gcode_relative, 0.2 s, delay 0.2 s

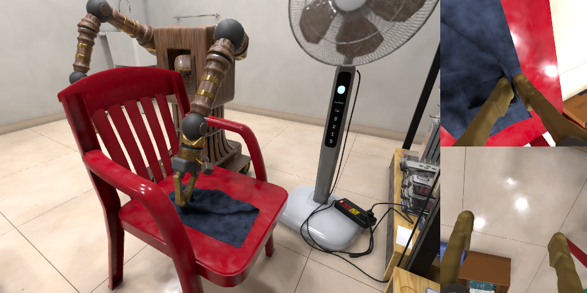R 475 -239 453, 0 0 -100, 0 100 0, 100. L 595 409 408, 36 3 -93, 93 -1 36, 2. Camera 987 797 826, -75 -50 -42, -56 83 0

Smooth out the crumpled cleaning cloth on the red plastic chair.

T2 G91 G1 X7.8 Y0.5 Z-8.6 A0.0 B0.0 C0.0 S0.0
